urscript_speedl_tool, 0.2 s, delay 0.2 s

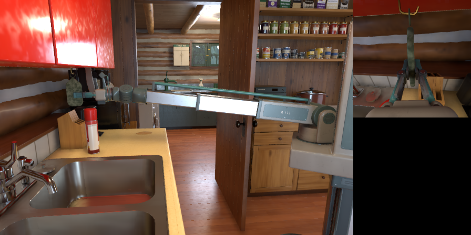R -473 109 1064, -98 0 -18, -18 0 98, 11. Base. Camera 1300, 0 20 98, 100 0 0

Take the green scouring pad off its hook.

speedl(in_tool([0.007, 0.086, -0.044, 0.00, -0.05, 0.01]), a=5)
rq_move(255)
set_base([0.000, 0.000, 0.00])
